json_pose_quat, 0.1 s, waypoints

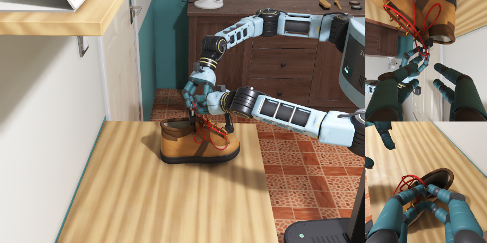R 640 -40 184, 38 55 -74, 83 -56 0, 2, tips 18 -9 130, 19 9 130, -19 6 129, -19 -6 129. L 617 55 251, 35 -84 -41, 92 38 0, 30, tips 18 23 131, 19 -23 131, -19 -23 131, -19 23 131. Base. Camera 798 1208 875, -8 -85 -51, -100 10 0
{"right": {"position": [0.640, -0.040, 0.184], "rotation": [0.168, -0.826, -0.436, -0.316], "gripper": 0.002, "thumb": [0.018, -0.009, 0.130], "index": [0.019, 0.009, 0.130], "middle": [-0.019, 0.006, 0.129], "ring": [-0.019, -0.006, 0.129]}, "left": {"position": [0.617, 0.055, 0.251], "rotation": [0.452, 0.466, 0.697, -0.303], "gripper": 0.030, "thumb": [0.018, 0.023, 0.131], "index": [0.019, -0.023, 0.131], "middle": [-0.019, -0.023, 0.131], "ring": [-0.019, 0.023, 0.131]}, "base": [0.000, 0.000, 0.000]}

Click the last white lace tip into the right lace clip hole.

{"right": {"position": [0.639, -0.039, 0.181], "gripper": 0.000, "thumb": [0.018, -0.004, 0.128], "index": [0.019, 0.001, 0.127], "middle": [-0.019, 0.002, 0.127], "ring": [-0.019, -0.002, 0.127]}, "left": {"position": [0.616, 0.055, 0.250], "rotation": [0.453, 0.473, 0.694, -0.300], "gripper": 0.029}}
